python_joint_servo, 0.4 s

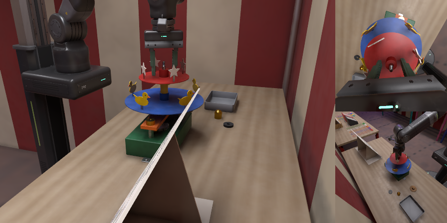R joints 10 43 77 0 60 -130, 585 -161 221, 0 0 -100, -87 -50 0, 52. Torso joints 498. Base. Camera 959 -911 426, -40 83 -38, 90 43 -1
arm.servo_j([0.177, 0.747, 1.344, -0.002, 1.045, -2.268])
arm.gripper.move(0.052)
torso.move(0.498)
base.move(0.000, 0.000, 0.000)

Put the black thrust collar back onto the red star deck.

arm.servo_j([0.177, 0.701, 1.318, -0.002, 1.117, -2.268])
